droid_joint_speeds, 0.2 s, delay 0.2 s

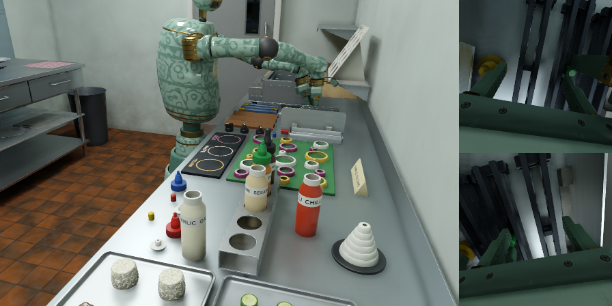R joints 102 11 -120 53 -95 79 27, 632 -143 941, 10 -2 -99, -19 -98 0, 84. L joints 76 -2 -71 58 75 -93 -107, 617 -37 934, 36 -8 -93, -20 -98 1, 90. Torso joints 342. Base. Camera 311 -1749 1387, -5 92 -39, 100 7 2

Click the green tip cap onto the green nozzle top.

[-0.02, -0.02, 0.00, -0.06, 0.04, 0.07, -0.08, 0.24, 0.00, -0.01, 0.00, -0.01, 0.02, -0.04, 0.02, 0.18, 0.000, 0.000, 0.000, 0.00]
